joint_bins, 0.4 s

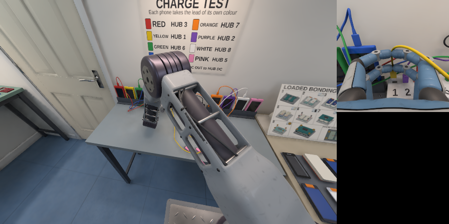R joints -41 61 98 -137 78 -103, 948 361 965, 100 -2 7, -2 -100 -2, 0, tips 19 -9 131, 18 6 131, -18 7 131, -18 -9 131. Torso joints 438. Base. Head 9 42. Camera 282 203 1415, 73 11 -67, 15 -99 0

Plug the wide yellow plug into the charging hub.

129 127 128 129 123 128 0 128 128 128 128 128 128 128 128 128 128 128 128 128 128 128 128 128 128
